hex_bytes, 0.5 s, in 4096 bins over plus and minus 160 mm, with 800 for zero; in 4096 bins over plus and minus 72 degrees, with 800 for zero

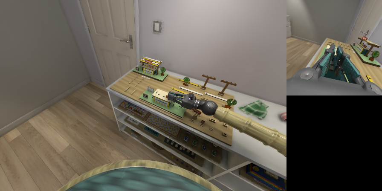R 185 510 522, -84 11 54, 54 0 84, 7. Base. Head 9 44. Camera 631, 0 69 72, 100 0 0

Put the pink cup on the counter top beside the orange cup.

8407FD7FF800800800D6D800800800800800
